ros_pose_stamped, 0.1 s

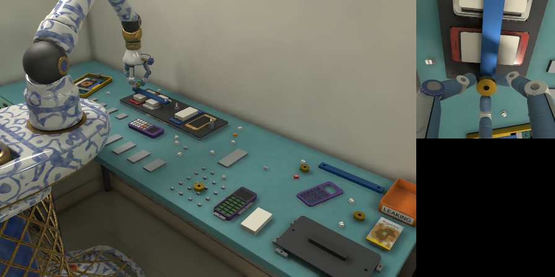R 549 227 867, 0 -1 -100, -89 46 -1, 33, tips 0 -24 147, 22 12 147, -21 12 147. Base. Camera -449 -952 1516, 67 54 -51, 63 -77 2
pose: {position: {x: 0.5494, y: 0.2268, z: 0.8666}, orientation: {x: -0.520, y: 0.854, z: -0.003, w: 0.000}}
gripper: {position: 0.0333}
thumb: {thumb_x: 0.0000, thumb_y: -0.0244, thumb_z: 0.1466}
index: {index_x: 0.0216, index_y: 0.0124, index_z: 0.1468}
middle: {middle_x: -0.0214, middle_y: 0.0122, middle_z: 0.1469}
base: {forward: 0.0000, left: 0.0000, turn_left: 0.000}

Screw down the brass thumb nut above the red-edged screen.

pose: {position: {x: 0.5488, y: 0.2261, z: 0.8661}, orientation: {x: -0.705, y: 0.709, z: -0.002, w: -0.004}}
gripper: {position: 0.0123}
thumb: {thumb_x: 0.0000, thumb_y: -0.0194, thumb_z: 0.1466}
index: {index_x: 0.0165, index_y: 0.0094, index_z: 0.1468}
middle: {middle_x: -0.0163, middle_y: 0.0092, middle_z: 0.1469}
base: {forward: -0.0002, left: 0.0001, turn_left: 0.000}
